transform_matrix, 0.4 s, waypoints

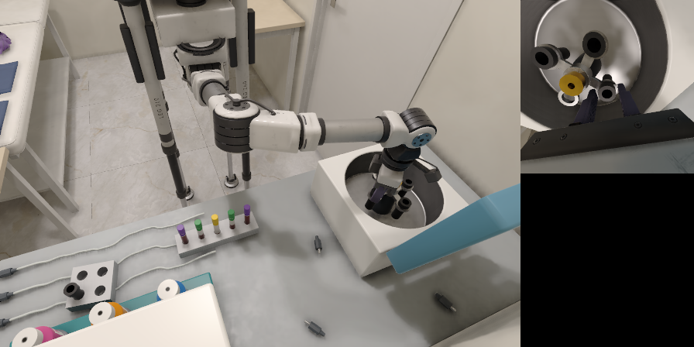R 706 334 158, 0 0 -100, 72 -70 -1, 37. Base. Camera 1017 -130 775, -59 24 -77, 35 94 3
matrix: 0.696 0.718 -0.004 0.706 0.718 -0.696 0.003 0.334 0.000 -0.005 -1.000 0.158; gripper: 0.037
base: 0.000 0.000 0.000

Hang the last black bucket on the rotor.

matrix: 0.696 0.718 -0.004 0.706 0.718 -0.696 0.005 0.325 0.001 -0.006 -1.000 0.185; gripper: 0.044
